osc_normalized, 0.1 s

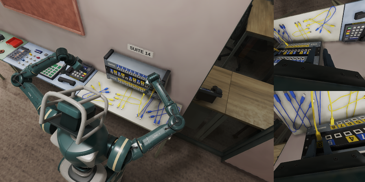R 571 -188 1001, 36 -1 -93, 0 100 -1, 22. L 411 289 1110, 40 -18 -90, 40 92 -1, 26. Base. Camera -128 -345 1929, 54 23 -81, 44 -90 4

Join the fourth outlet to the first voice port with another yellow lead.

[-0.077, 0.024, 0.113, -0.013, -0.003, 0.051, 0.61, 0.000, 0.000, 0.000, 0.000, 0.000, 0.000, 0.53, 0.000, 0.000, 0.000]
